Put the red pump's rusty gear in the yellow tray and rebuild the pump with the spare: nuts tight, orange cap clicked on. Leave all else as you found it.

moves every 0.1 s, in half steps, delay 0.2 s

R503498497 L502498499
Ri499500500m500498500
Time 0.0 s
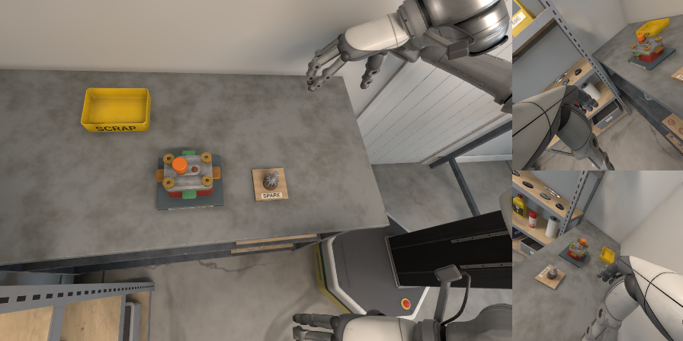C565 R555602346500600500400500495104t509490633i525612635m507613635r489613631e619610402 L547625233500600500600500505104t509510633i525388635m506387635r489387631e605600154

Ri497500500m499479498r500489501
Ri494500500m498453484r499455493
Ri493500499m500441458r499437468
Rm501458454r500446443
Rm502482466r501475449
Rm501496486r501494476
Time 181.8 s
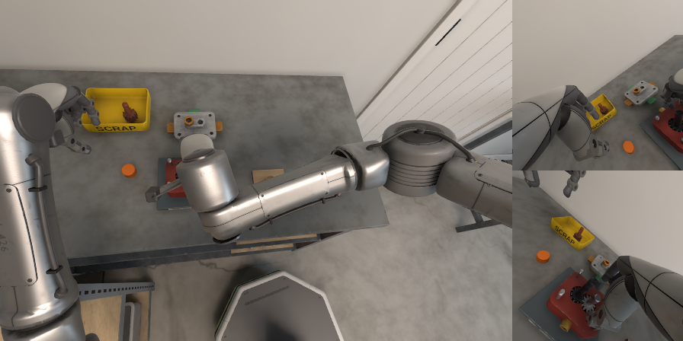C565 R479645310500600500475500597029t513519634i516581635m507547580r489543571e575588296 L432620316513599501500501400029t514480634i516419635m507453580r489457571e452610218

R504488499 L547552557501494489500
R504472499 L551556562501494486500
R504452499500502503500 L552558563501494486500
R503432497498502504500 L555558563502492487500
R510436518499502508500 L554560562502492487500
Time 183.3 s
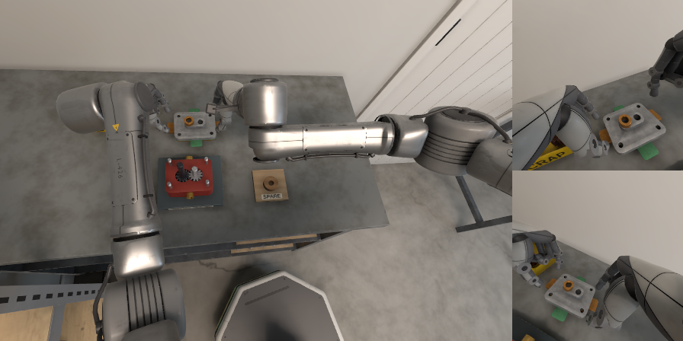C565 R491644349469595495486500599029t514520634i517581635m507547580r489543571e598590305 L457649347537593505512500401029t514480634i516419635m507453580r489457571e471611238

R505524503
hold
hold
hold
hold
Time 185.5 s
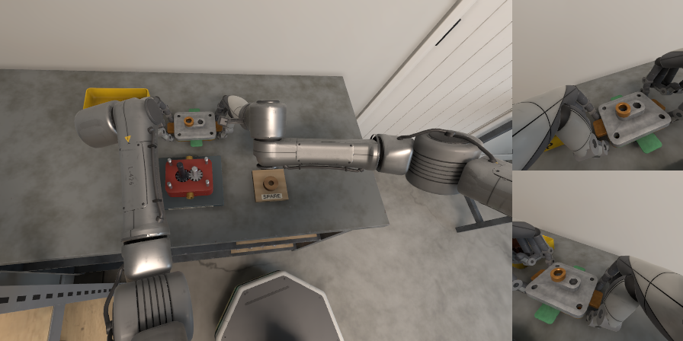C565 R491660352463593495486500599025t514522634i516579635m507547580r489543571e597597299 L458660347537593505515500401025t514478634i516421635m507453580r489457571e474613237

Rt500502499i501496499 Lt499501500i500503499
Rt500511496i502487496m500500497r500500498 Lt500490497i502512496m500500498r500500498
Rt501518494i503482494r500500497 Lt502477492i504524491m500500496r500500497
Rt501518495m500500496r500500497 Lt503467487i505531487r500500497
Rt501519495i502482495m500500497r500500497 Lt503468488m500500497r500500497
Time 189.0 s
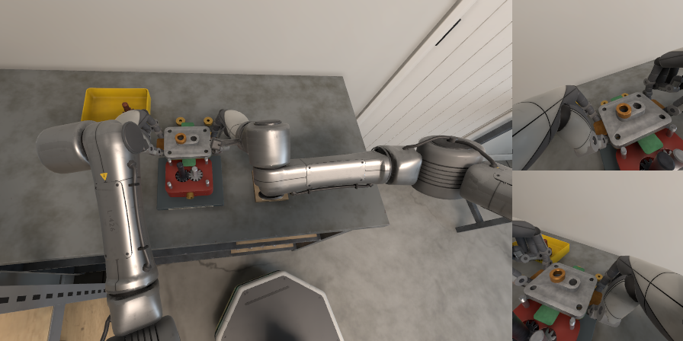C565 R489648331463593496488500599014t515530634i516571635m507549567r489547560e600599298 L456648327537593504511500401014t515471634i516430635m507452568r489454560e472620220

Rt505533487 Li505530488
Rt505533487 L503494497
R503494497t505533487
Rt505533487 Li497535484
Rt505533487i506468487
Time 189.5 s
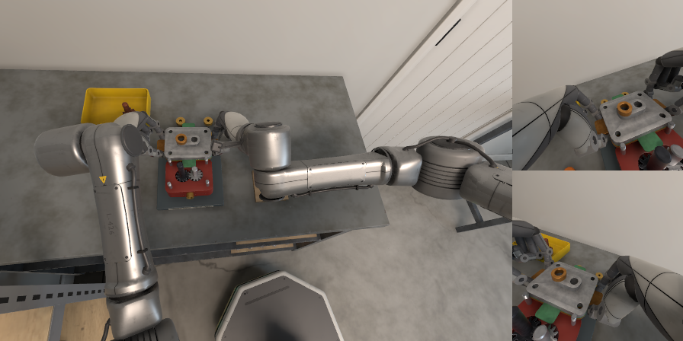C565 R490648330463593496489500599014t515530634i516571635m507549567r489547560e601600298 L455648326537593504513500401013t515469633i526428636m507452568r489454560e472621220

R499494498t504529489i505471489 L510494499t507472489i496531486
R500494503t504526491i505474490 L505494503t508474491i500528489
R501494504t503524492i504475491 L502494506t508476492i502525491
Rt503523493i504477492 Lt508476492i504522493
Rt503522493 Lt507477493i503521494
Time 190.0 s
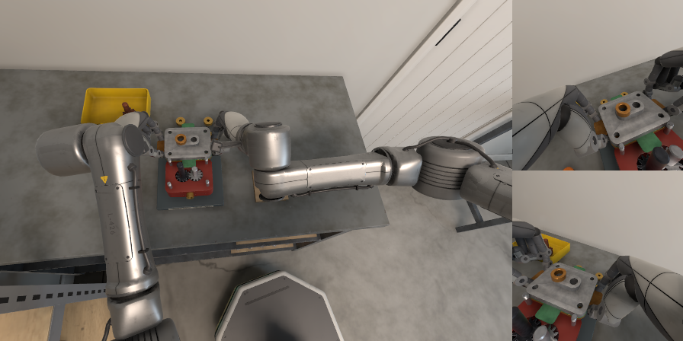C565 R489648331463593496489500599014t515530634i516572635m507549567r489547560e600599298 L456648327537593504512500401014t515470633i516429635m507452568r489454560e472620220

Rt503521493i504478492 Lt508478493i503520494
Rt503521493i504479493 Lt508479493
Rt503520494 Lt507479494
Rt502520494i503479493 Lt507480494
R503490497t503519494 L502490499t507480494i503520494
R503478497t503519494 L502478499t507480494
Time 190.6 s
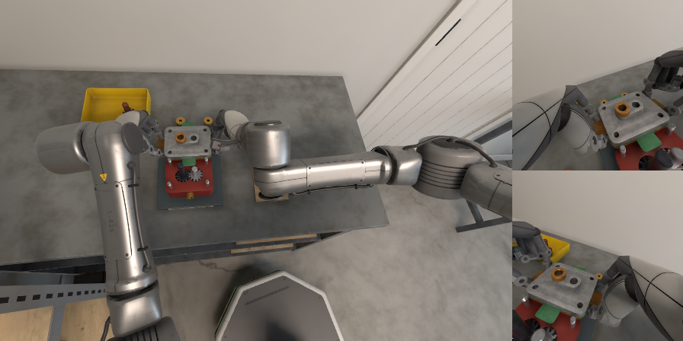C565 R489648331463593496489500599014t515530634i517572635m507549567r489547560e600599298 L456648327537593504511500401014t515470633i516428636m507452568r489454560e472620220

R504464499t502520494 L503462497t507480494
R504448499t502519494 L503446497t507480494i503519494
R505438496t502519494e499476520 L503436497t507480494
R505432493t502519494e498472523 L503430495t507480494
R506438482t502520494e498480515 L506438482t507480494
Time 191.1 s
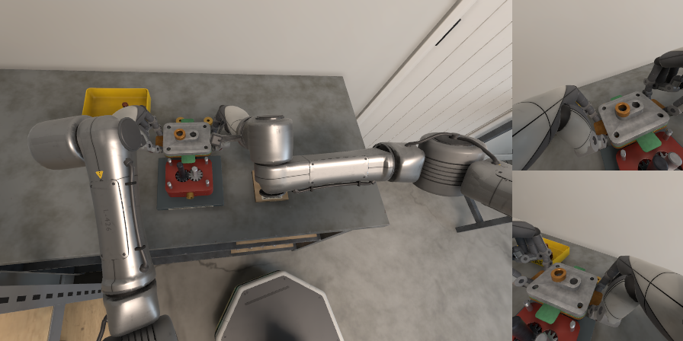C565 R489641331463593496489500599014t515530634i516572635m507549567r489547560e601597300 L456641327537593504512500401014t515470633i516428636m507452568r489454560e470619222

R507454459t502520494e498494504 L507454459t507480494
R510474441t502519494e500508494 L508474440t507480494
R511488430t502519494e499516487 L509486431t507480494
R509494431t502519494e498518486 L510494433t507480494
R510496438t502519494e497516484 L508496440t507480494
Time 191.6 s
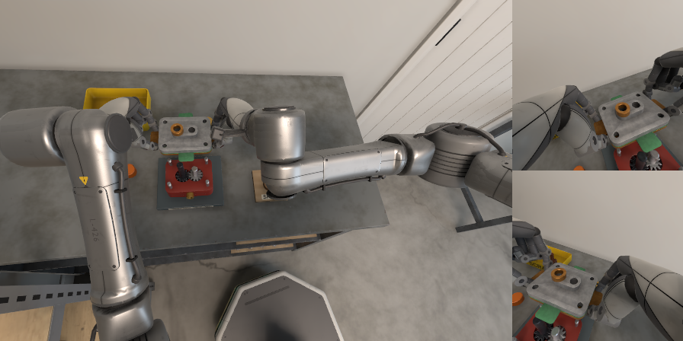C565 R490630323463593496489500599014t515529634i516572635m507549567r489547560e601596301 L457630319537593505512500401014t515470633i516428636m507452568r489454560e470621215

R509496452t502519494e498512489 L509498452t507480494
R506496473t502520494e498506494 L506498473t507480494
Rt502520494e497500500 Lt507480494
Rt502520494 Lt507480494
Rt502519494 Lt507480494
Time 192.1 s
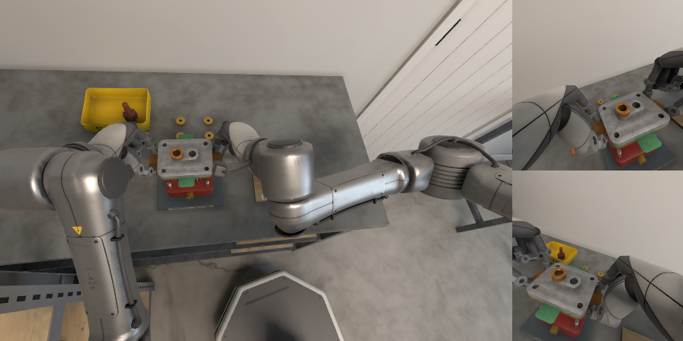C565 R492630311463593496489500599014t515529634i516572635m507549567r489547560e601599298 L459631307537593505512500401014t515470633i516428636m507452568r489454560e471624207

Rt502519494 L503494497t507480494
Rt502519494 Lt507480494
Rt502519494 Lt507480494
Rt502519494 Lt506480494
Rt502519494 Lt506480494
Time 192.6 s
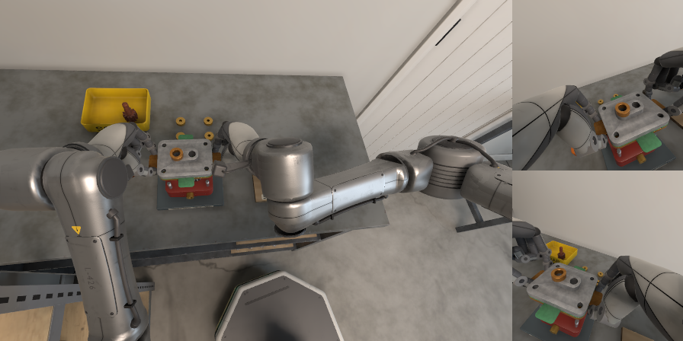C565 R492631311463593496489500599014t515529634i516572635m507548567r489547560e601599298 L459631307537593504511500401014t515470633i516428636m507452568r489454560e471624207

Rt502519494 Lt506480494
R503498497t502519494 L502496499t506480494
R503504497t502519494 L502502499t506480494
R503510497t502519494 L502508499500500500500t506480494
R503512497t501519494 L502512499t506480494
R503512497t501519494 L503512497t506480495
R503512497t501519494 L503512497t506480495
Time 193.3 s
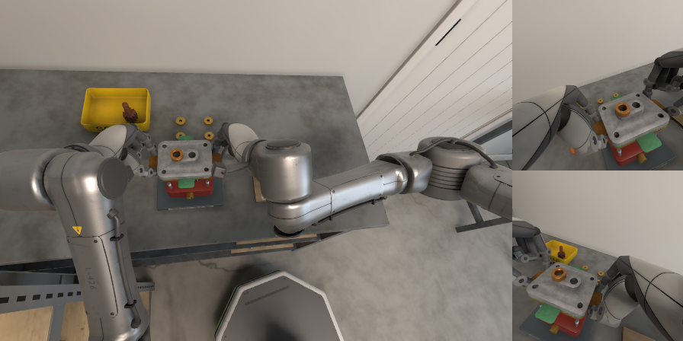C565 R491633311463593496489500599014t515529634i516572635m507549567r489547560e601600297 L459633307537593504511500401014t515470633i516428636m507452568r489454560e471624207

R503508497t501519494 L504508499t506480494
R503502497t501520494 L504502499t506480494
Rt501520494 Lt506480494
Rt501520494 Lt506480494
Rt501519494 Lt506480494
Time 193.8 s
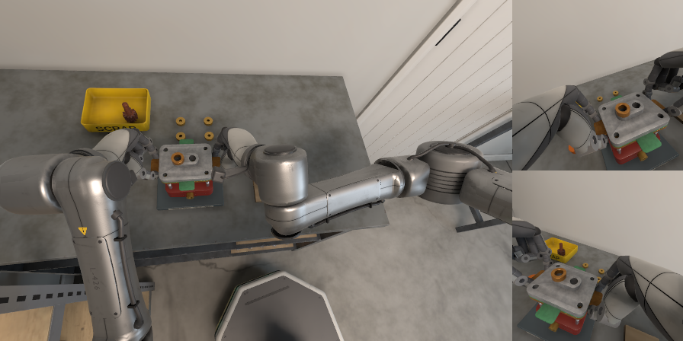C565 R491636311463593496489500599014t515529634i516572635m507548567r489547560e601601296 L459636307537593504511500401015t515471634i516428636m507452568r489454560e472625206

R503500497t501519494 L503500497t506480494
R503512497t501519494e502502499 L502514499t506480494
R503524497t501519494e502504496 L503524497t506480494
R504524499t501519494e502506496 L503524497t506480494
R504518499t501520494e500504494 L504516499t506480494
R503512497t501520494e499504496 L503512500t506480494
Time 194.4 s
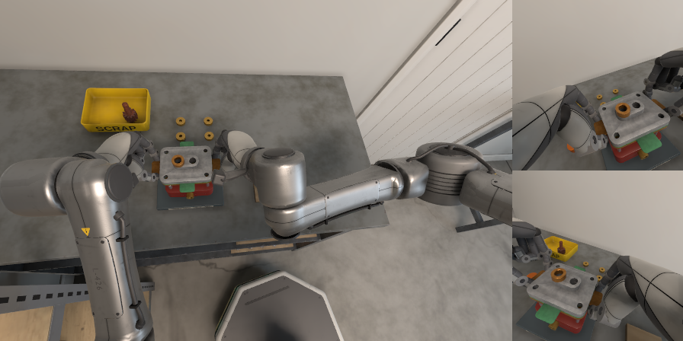C565 R491640311463593496489500599015t515529634i516572635m507548567r489547560e602602295 L459640307537593504511500401015t515471634i516428636m507452568r489454560e473625205

R503508497t501520494e499502498 L502506499t506480494
Rt501520494e497502500 L503502497t506480494
Rt501520494 Lt506480494
Rt501520494 Lt506480494
Rt501520494 Lt506480494
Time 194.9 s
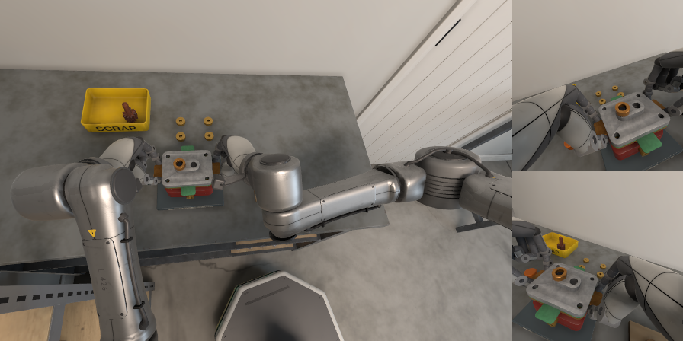C565 R491643311463593496489500599015t515529634i516572635m507548567r489547560e602603295 L459643307537593504511500401015t515471634i516428635m507452568r489454560e474626204

R503500497t501520494 L503500500t506480494
R503514497t501520494 L503514500t506480494
R503526497t501520494 L503524497t506480494
R503526500t501520494e499506493 L503526497t506479494
R504520499t501519494e499502496 L502520499t506480494
Rt501520494e499500498 Lt506480494
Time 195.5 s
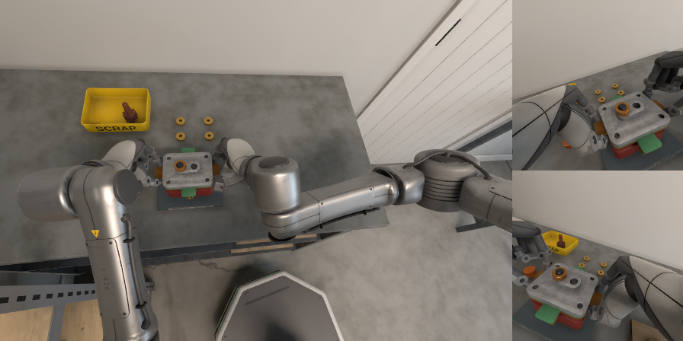C565 R491648311463593496489500599014t515529634i516572635m507548567r489547560e602605293 L459647307537593504511500401015t515471634i516428635m507452568r489454560e475626203

Rt501520494 Lt506480494
Rt501520494 Lt506480494
R502496499t501520494 Lt506480494
R502498499t500512497i502488497 L504500499t503488497i501511497
Rt500502500i500498500 Lt500498500i500502500
Rt500499500i500501500 Lt500501500i500499500
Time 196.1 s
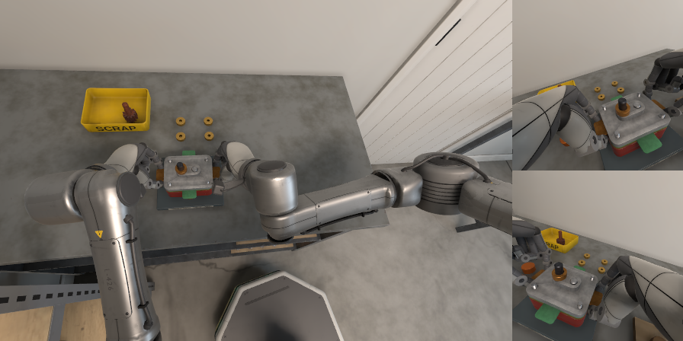C565 R491650311463593496489500599015t515529634i516572635m507548567r489547560e602605293 L459650307537593504511500401015t515471634i516428635m507452568r489454560e475626203

hold
Rt500499500i500501500 Li500499500
L502498499t500501500
Rt499496500i500504500 Lt499504500i500496500
Rt499492500i501509500m500499505r500498504 Lt499508500i501492500m500501505r500502504
Rt499493500i501510500m500498508r500497507 Li500493500m500501506r500501506
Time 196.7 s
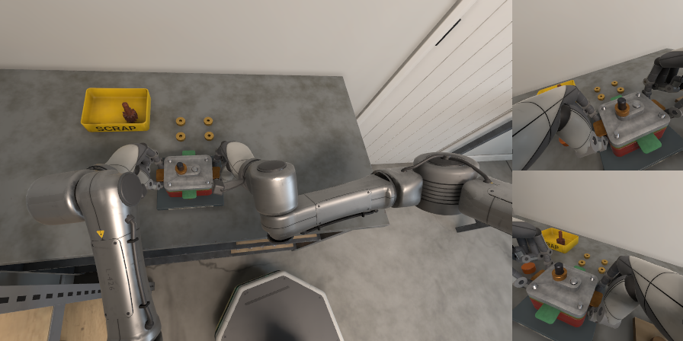C565 R491650311463593496489500599019t515526634i516575636m507549567r489547560e602605293 L459650307537593504511500401019t515474634i516426636m507452568r489454560e475626203

Rt499496500i501508499m500498508r500498508 Lt499504500m500500508r500501506
Rm499500507r500499506 Lt500501500m500500507r500501506
Rm499501505r500500504 Lm500500506r500501505
Ri500501500 Lr500501504
Ri500500501m500500502r500500502
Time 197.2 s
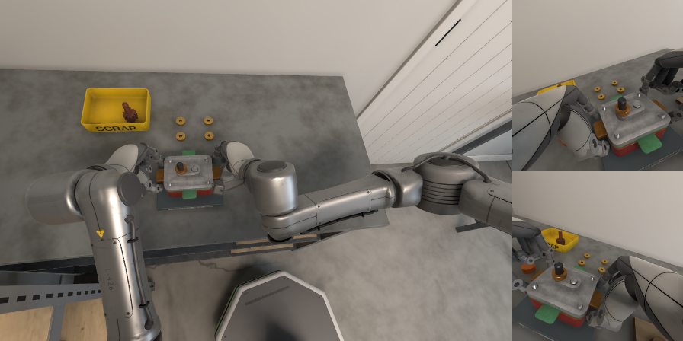C565 R491650311463593496489500599030t513520634i517585635m506547578r489544570e602605293 L459650307537593504511500401029t513480634i516419636m507453578r489456569e475626203

R502490499i500499501 L503492497m500500501r500500501
R502476499i500498501 L503478497
R502460499500498500500i500497500e499484517 L502462499
R503446500503492497500i500497500e500474527 L503446500501502504500
R499444508505484496500i500497500e500462537 L494434502499504508500
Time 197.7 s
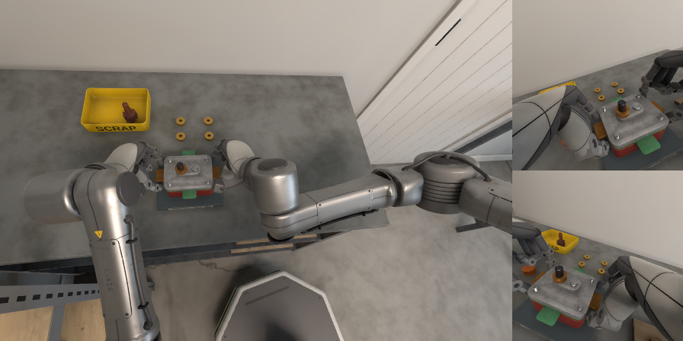C565 R491646311463593496488500599030t513519634i516584636m506547580r489544571e602604294 L459646307537593504511500401029t513480634i516418636m507453580r489456571e474626203

R496456532506474492500 L473428508499506511500
R492472555506468489500i500499500 L448426513500506516500
R488486569508466491500 L432432519500508518500e442460543
R488496574508466491500 L425438520499508520500
R489500576508466491500 L426442519500508518500
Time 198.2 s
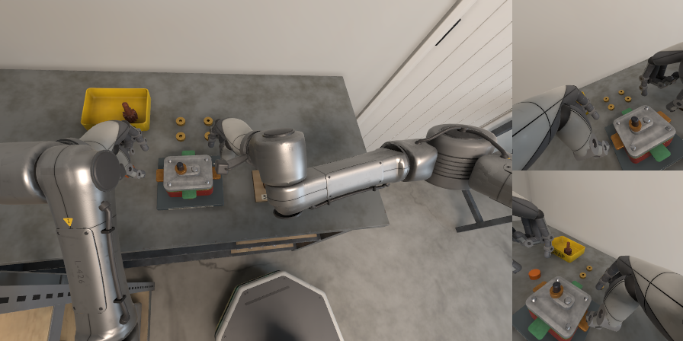C565 R490637321471595493466496594028t513520634i517581636m506547580r489544571e602592304 L449629310526596503507501400029t513480634i516418636m507453580r489456571e464620210

R489500576508464491500e488442535 L432448517500508518500
R489500573508462491500e481440533 L447462512500506518500
R488502574509462489500e474440528 L463478509500504516500
R489506573509464489500e465446520 L484490503
R488514571509464489500e454452511 L497496500500502503500
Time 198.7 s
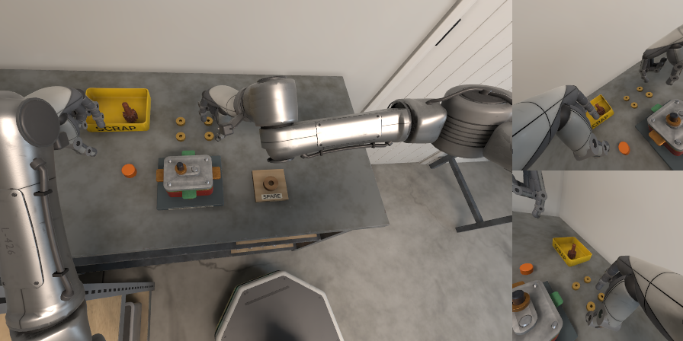C565 R486638340483598492438495578028t513520634i517581636m506547580r489544571e599578313 L432619314511599501500501400029t513480634i516418636m507453580r489456571e452610217

R490526565508464491500e446460502
R492538555509464492500e439470494
R494546539509466492500
R497548524509468492500
R499540511508470491500
